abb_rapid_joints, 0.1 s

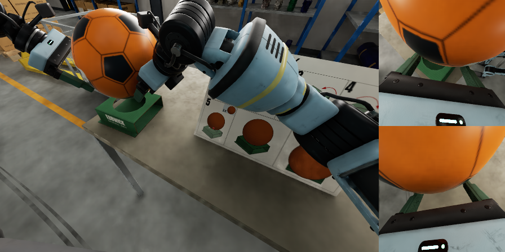R joints 116 1 -63 88 -120 79 14, 567 149 985, 42 53 -74, 87 -46 16, 98. L joints 116 61 -60 82 -66 83 -59, 596 331 991, 24 -64 -73, -97 -18 -16, 98. Torso joints 305. Base. Camera 224 9 1204, 67 7 -74, 11 -99 0
T_ROB_R: MoveAbsJ [115.8,1.3,-62.8,87.7,-120.2,78.5,13.8], vmax, fine, tool0;
T_ROB_R: g_MoveTo 98.4;
T_ROB_L: MoveAbsJ [115.8,60.6,-59.5,82.3,-65.7,83.1,-59.4], vmax, fine, tool0;
T_ROB_L: g_MoveTo 98.3;
Set_torso [304.9];
Set_base [0.0,0.0,0.0];

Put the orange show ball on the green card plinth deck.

T_ROB_R: MoveAbsJ [114.5,-3.3,-65.2,79.8,-123.0,73.8,11.5], vmax, fine, tool0;
T_ROB_R: g_MoveTo 98.1;
T_ROB_L: MoveAbsJ [113.7,58.9,-59.7,74.2,-65.9,83.9,-66.8], vmax, fine, tool0;
T_ROB_L: g_MoveTo 98.2;
Set_base [0.1,-0.1,0.0];
